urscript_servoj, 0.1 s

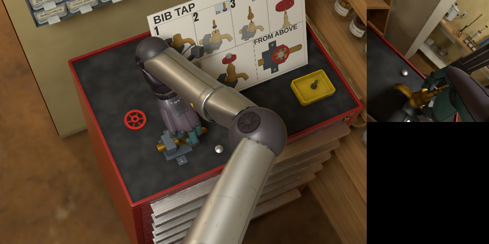R joints 35 86 61 66 108 -102 2, 537 -123 91, 0 0 -100, -92 -40 0, 32, tips 5 22 123, 26 66 125, 8 73 126, -10 43 56, -22 42 51. Torso joints 964. Base. Camera 1 29 1300, 42 -11 -90, -19 -98 4
servoj([0.6136, 1.4979, 1.0568, 1.1440, 1.8934, -1.7841, 0.0347])
rq_move(170)
set_thumb([0.005, 0.022, 0.123])
set_index([0.026, 0.066, 0.125])
set_middle([0.008, 0.073, 0.126])
set_ring([-0.010, 0.043, 0.056])
set_little([-0.022, 0.042, 0.051])
set_torso([0.964])
set_base([0.000, 0.000, 0.0000])

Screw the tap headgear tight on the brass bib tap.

servoj([0.6126, 1.4706, 1.0517, 1.1480, 1.9210, -1.7939, 0.0360])
rq_move(117)
set_thumb([0.012, 0.014, 0.124])
set_index([0.024, 0.083, 0.124])
set_middle([0.007, 0.079, 0.126])
set_ring([-0.010, 0.041, 0.062])
set_little([-0.021, 0.040, 0.056])
